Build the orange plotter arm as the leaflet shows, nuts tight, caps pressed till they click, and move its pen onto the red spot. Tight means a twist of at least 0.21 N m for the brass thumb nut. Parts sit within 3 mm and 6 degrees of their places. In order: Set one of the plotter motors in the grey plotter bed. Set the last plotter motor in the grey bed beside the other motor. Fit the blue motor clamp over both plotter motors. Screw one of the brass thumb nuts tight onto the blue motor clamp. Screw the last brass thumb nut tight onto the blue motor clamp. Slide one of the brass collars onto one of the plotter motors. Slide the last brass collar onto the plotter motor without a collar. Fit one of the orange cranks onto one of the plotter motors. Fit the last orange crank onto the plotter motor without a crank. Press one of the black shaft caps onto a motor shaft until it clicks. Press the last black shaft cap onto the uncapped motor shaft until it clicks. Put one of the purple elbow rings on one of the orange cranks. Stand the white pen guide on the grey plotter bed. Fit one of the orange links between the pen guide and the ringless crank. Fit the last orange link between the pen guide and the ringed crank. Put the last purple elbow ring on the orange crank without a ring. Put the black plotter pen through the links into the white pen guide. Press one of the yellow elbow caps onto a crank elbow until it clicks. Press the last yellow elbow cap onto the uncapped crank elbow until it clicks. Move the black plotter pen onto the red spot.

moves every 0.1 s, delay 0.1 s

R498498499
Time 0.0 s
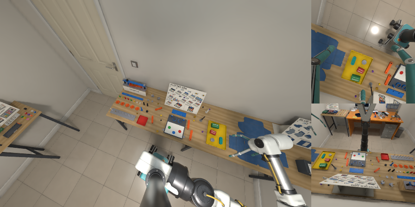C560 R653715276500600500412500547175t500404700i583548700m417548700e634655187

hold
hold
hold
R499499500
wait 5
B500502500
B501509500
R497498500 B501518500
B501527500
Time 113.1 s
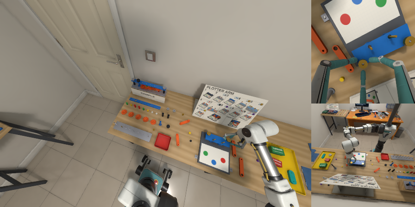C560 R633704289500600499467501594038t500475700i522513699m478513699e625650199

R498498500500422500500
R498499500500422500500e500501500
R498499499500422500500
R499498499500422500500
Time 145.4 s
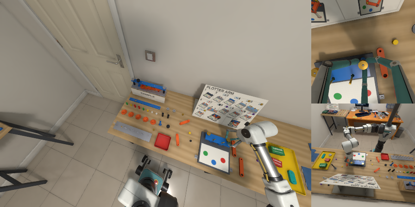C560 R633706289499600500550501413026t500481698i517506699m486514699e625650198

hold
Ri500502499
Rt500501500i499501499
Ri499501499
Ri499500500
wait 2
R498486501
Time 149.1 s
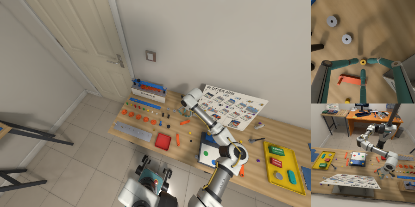C560 R559715346499600500600501504025t500480698i515509698m484509698e595650262

R498509499t500505499i493496498m507496498
Rt500496501i506503502m495503502
hold
Ri506504502m494503502
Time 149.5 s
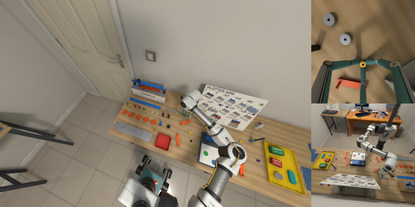C560 R559718346499600500600501504025t500480699i516509699m484509699e595651262

hold
Rm499501500
Rt500504500i496498500m504498500
hold
Rt500504500m504498500
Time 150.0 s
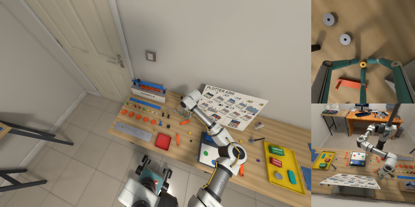C560 R559718346499600500600501504025t500481699i516509699m484509699e595651262

Rt500504500i496498500m504498500
Rt500504500i496498500m504498500
Rt500504500i496498500m504498500
Rt500499500i500499500m501499500
R499499500t500504498i493496497m507496497
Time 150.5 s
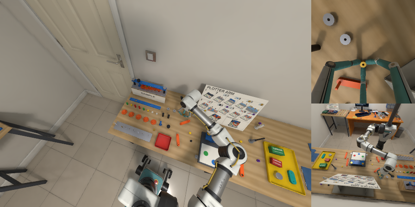C560 R559718346499600500600501504016t500486699i512507700m488507700e595651262

Rt500510496i487492494m513492494
Rt500514495i483490493m517490493
hold
Rm516492494
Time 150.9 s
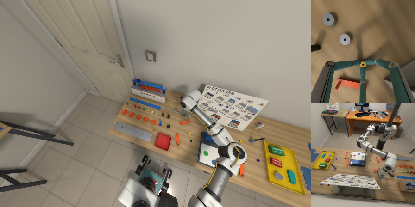C560 R559718346499600500600501504013t500487698i511506699m489505699e595651262

Ri483490493
hold
hold
R501487498
R503473495e502486497
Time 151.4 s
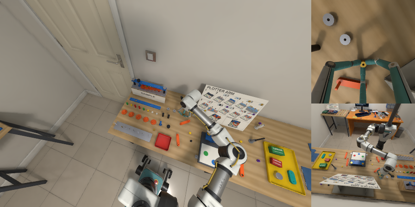C560 R559718346499600500600501504012t500488698i511506699m490505699e595651262

R510457488e508478490
R518449480e514474483
R532451467500500499500m516493494
R544458455500499499500
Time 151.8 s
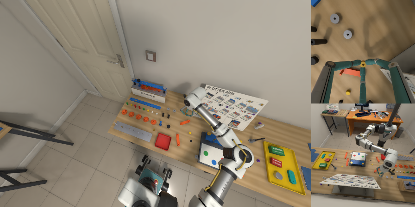C560 R563705342499600500600501504012t500488698i511507699m490505699e598646259

R553470446
R558480441
R560487438499499500500e539501435
R561490438e534501435
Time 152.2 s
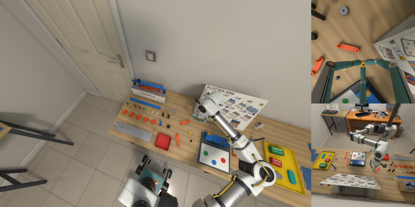C560 R580696326500600501600500505012t500488698i511507699m490506699e610642243

R561491437499499500500e530502432
R561491437
R561491438499499500500t500511497m517493494
R559491440
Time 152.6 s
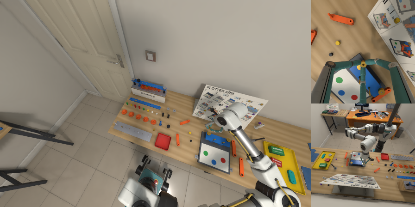C560 R600693306500600501600500506012t500488698i511507699m490506699e621642221

R554492445499499499500
R547493451
R537494461500499499500
R527495470e502500471
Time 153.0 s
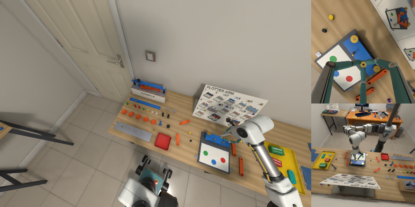C560 R618691289500600500600500507012t500488698i511507699m490506699e625645202

R516496482e501500482
hold
R502498497
hold
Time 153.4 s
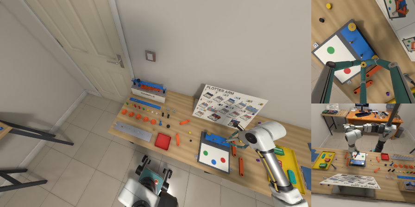C560 R624690283500600501600500507012t500488698i511507699m490506699e625645194

hold
hold
R494505501499500500500
R490512503
R489516503
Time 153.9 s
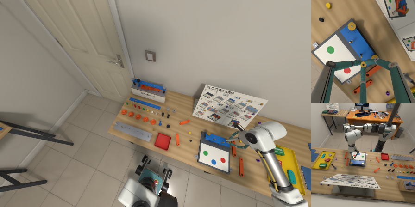C560 R624691283500600501600500507012t500488698i511507699m490506699e625645194

R492516503m517494493
R495510501
hold
hold
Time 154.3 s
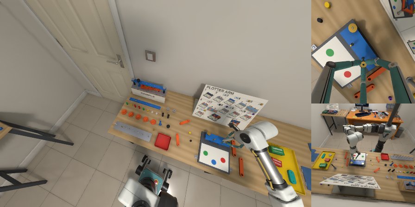C560 R621696284500600500600500507012t500488698i512506699m491507699e625647195

hold
hold
R499500500
R499502500
R499504500
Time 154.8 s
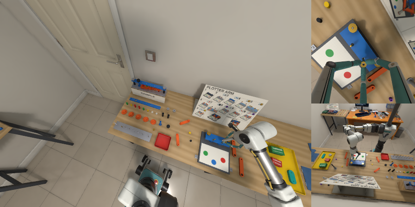C560 R621697284500600500600500507012t500488698i512506699m491507699e625647195

R499505499i481491492
R499505499
R499505499
R499505500
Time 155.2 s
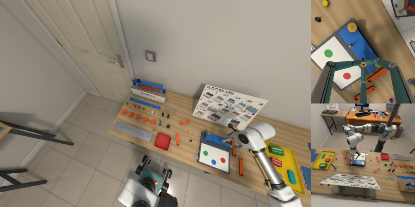C560 R621699284500600500600500507012t500488698i512507699m491507699e625647194

R498506500
R498506500
R498506499
R499505499
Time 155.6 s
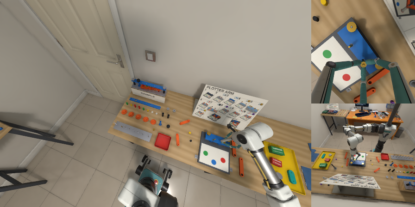C560 R621701284500600500600500507012t500488698i512507699m490507699e625648194

R499505499
R499505500
R499505500
R499505500
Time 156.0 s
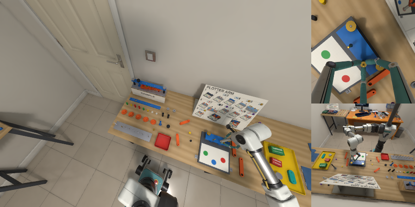C560 R621703284500600500600500507012t500488698i512507699m490507699e626649194

R498506499t501510497m516493494
R498506499
R499506499
R499504500
